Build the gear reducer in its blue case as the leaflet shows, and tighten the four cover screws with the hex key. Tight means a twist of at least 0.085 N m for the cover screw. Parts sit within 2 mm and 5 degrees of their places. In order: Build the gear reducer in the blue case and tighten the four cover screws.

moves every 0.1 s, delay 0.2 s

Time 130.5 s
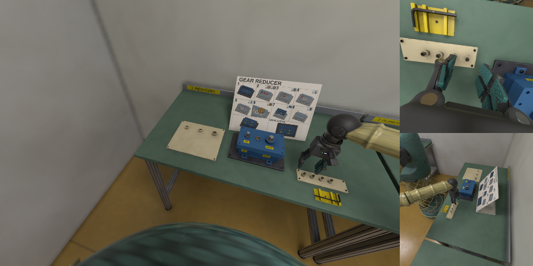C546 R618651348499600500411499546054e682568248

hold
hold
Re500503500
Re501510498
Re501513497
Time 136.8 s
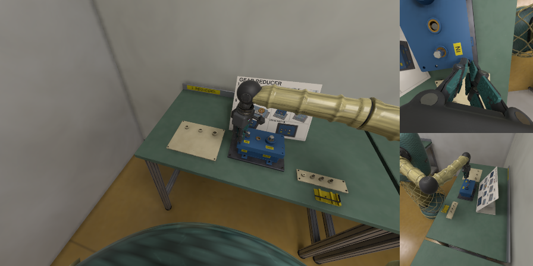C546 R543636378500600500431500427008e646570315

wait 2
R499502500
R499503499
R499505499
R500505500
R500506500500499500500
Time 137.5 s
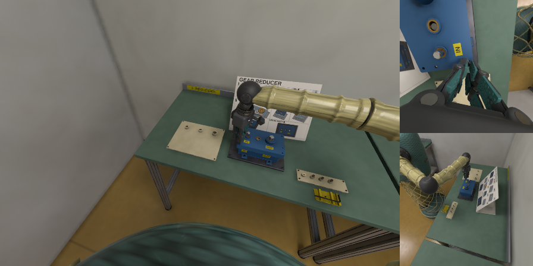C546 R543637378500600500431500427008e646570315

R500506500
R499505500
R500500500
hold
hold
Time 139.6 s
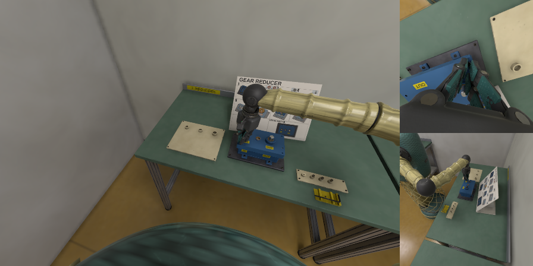C546 R549639377500600500450500587008e650571311

R499503494500550499500e501499499
R498503494500550499500e500503500
R497503495500551500500e500503500
R496503495500551500500e499502501
R495503496500551500500e498502502
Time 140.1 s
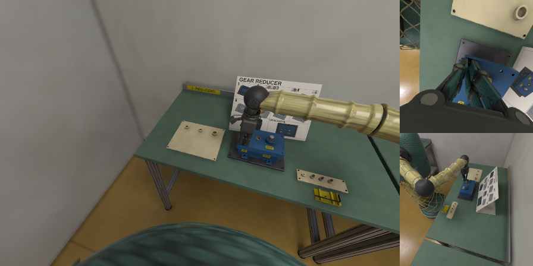C546 R549640374500600500540500592008e651571310

R494503497500551500500e497501503
R494503498500550500500e497500503
R494503499500550500500e496502504
R493503500500550500500e495502505
R494503502500550500500e494502506
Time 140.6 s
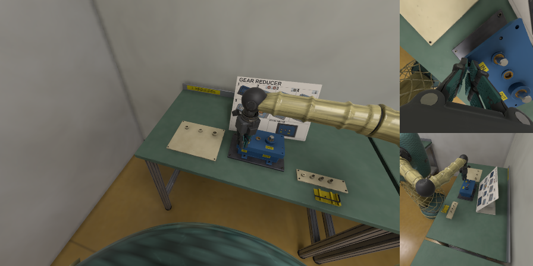C546 R547639372500600500598500522008e651571310

R494503503500551500500e494503506
R494503504500552500500e495502505
R495503505500552500500e495502505
R496503506501553500500e495502505
R497503506501553500500e496502504
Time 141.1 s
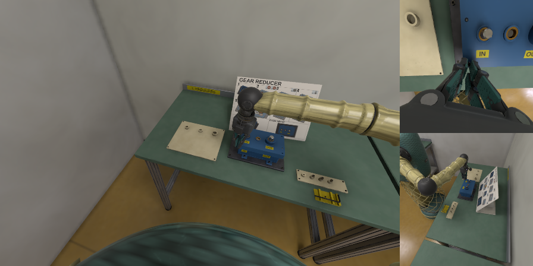C546 R543639373500600500575500434008e648571313

R498503507501553500500e497501503
R500503507501551500500e498502502
R500503505501533500500
R500503502501513500500
hold
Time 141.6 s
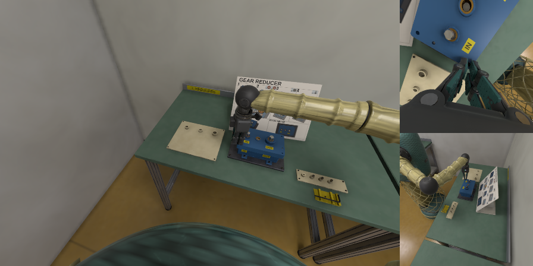C546 R542640376500600500488500401008e646571315

hold
R500500500500500500500
hold
hold
hold
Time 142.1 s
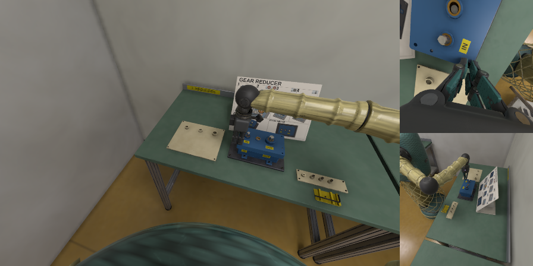C546 R542640376500600500476500403008e646571315

R500500500500500500516
hold
hold
R499500500
R499500500
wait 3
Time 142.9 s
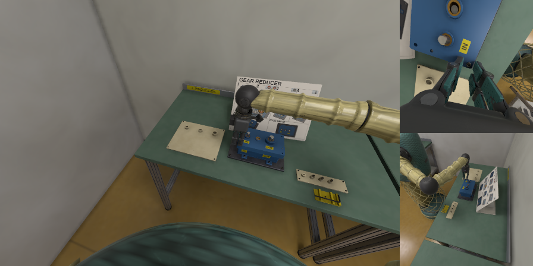C546 R542640376500600500476500403024e646571315

hold
R499500500
R499500500500499500500
R499500500
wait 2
R500487499
R504476498500498500500
R519478490500489500500
R536489482500478500500e529500469
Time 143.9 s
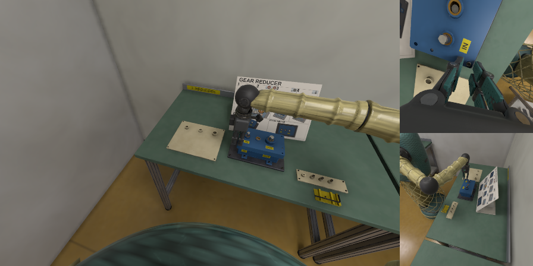C546 R542638376500600500477500403024e646570315

R547498479500473501500
R549503478499472501500
R547504477499472500500
R546504477499472499500e529503456
R547504478500472499500e527505454
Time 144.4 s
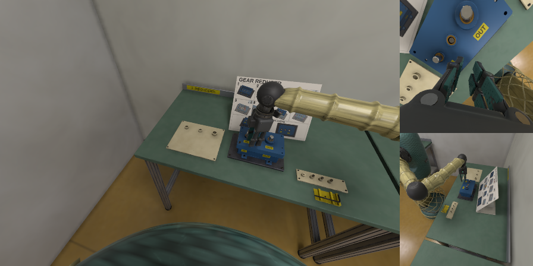C546 R560633368499600500514500401024e660568298

R547504478500472500500e524505454
R547504478499472500500e523503452
R546503478499472500500e521502451
R546505477499472499500e518506452
R547502478500472499500
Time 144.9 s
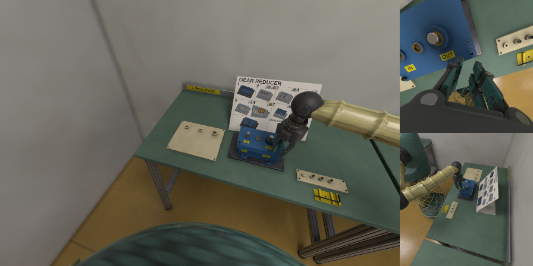C546 R586635356499600501562501422024e674570272

R547504478500472500500
R546506478499472500500
R543510479499472500500
R538517482500474499500
R526525488500484499500
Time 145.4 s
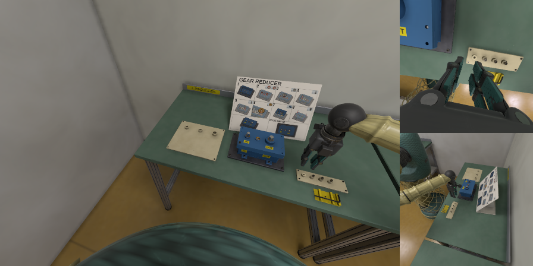C546 R612638344499600500593501464024e683572246

R512530494
R503528498
R500520500e499509500
R500510500
hold
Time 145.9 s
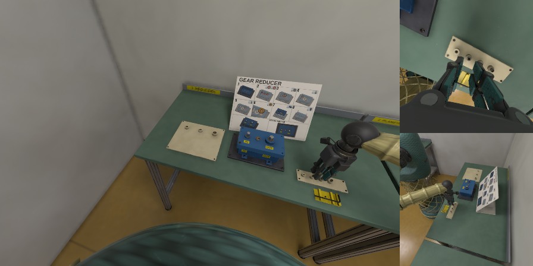C546 R624651338500600500599500488024e684575235

hold
hold
hold
hold
R500505500500499500500
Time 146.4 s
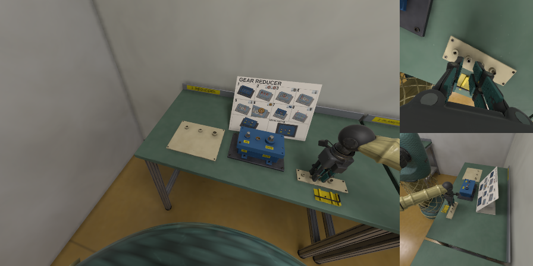C546 R624653339500600500599500487024e684577235

R500510500
R500512501
R500511501
R499507500
hold
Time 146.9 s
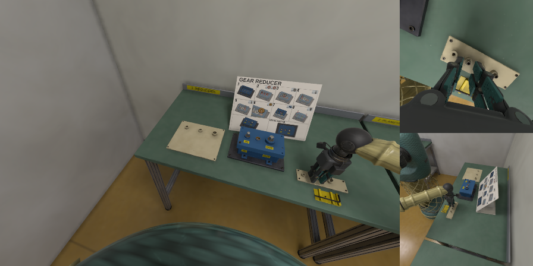C546 R624657339500600500599500488024e684578235

hold
hold
R500499500500499501476
hold
R499500500500500500500
R499500500
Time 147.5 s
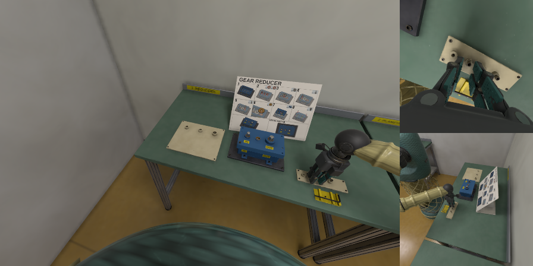C546 R624658339499600500599501489024e684578236

hold
hold
R499495500
R499489501
R497478505500495500500
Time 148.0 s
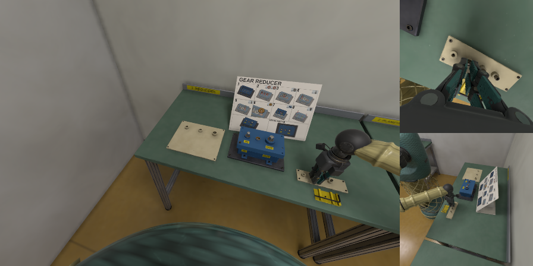C546 R624658339499600500599501489008e684578236

R494470511500488500500
R491474515500473500500
R490484518500459500500
R489490520500453500500e497499523
R488491523500452500500e495501527
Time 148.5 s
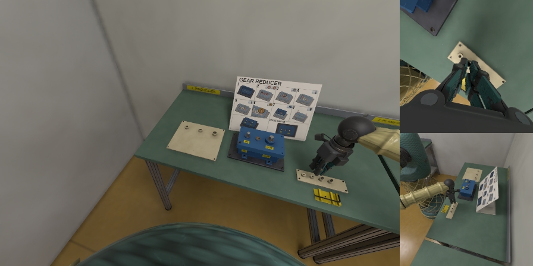C546 R622647344499600500598501518008e684575239

R488491524500452500500
R487490524500451500500
R487490524501451500500
R487490524501451500500e492497527
R487490524500452500500e493499525
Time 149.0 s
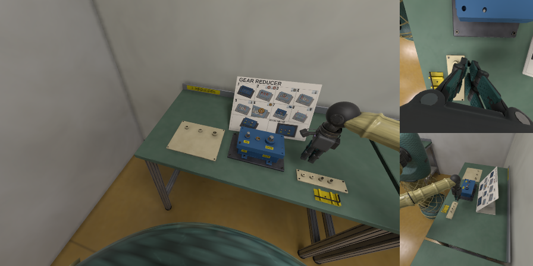C546 R615642356499600500546501589008e681573253

R487491524500451500500e491499527
R487491524501451500500
R487490524501452500500
R487489524500452500500
R487490524500451499500e490498524
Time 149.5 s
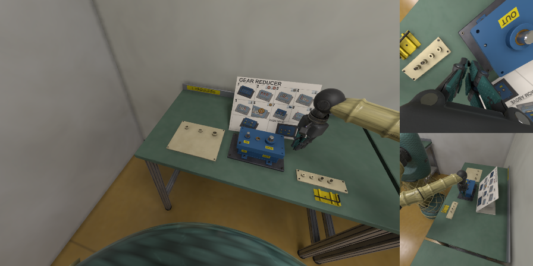C546 R609637369499600500459499591008e677572267

R487490524501451500500e489500524
R487491523500451500500e489499523
R488493522500451500500
R488494522501452500500
R490499520501457500500
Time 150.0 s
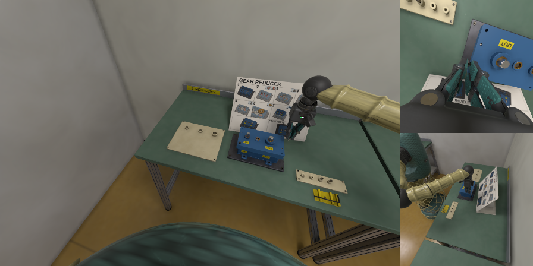C546 R602633382499600500403499523008e671570280

R491505516500463500500
R494512511500478500500e493507512
R497515506e496510507
R499510502
R499502500
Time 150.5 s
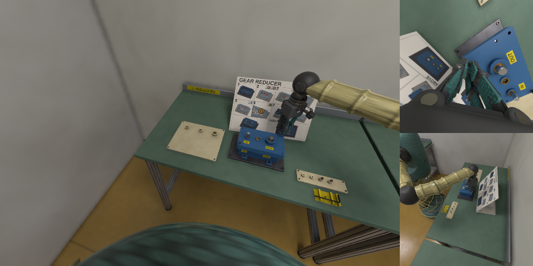C546 R598635390499600500407499462008e666570290

hold
hold
hold
R500502501500499499500
R500503501
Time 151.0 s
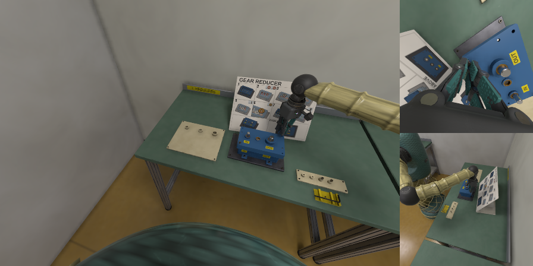C546 R598637391499600500407499462008e666571290

R500504501
R500505500
R500506500
R499506500
R499505500
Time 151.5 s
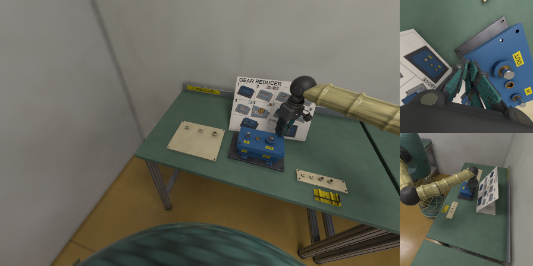C546 R598639391500600500408500462008e665572291

hold
hold
R502501501501522500500
R504501501501543500500e502503497
R506501500501552500500
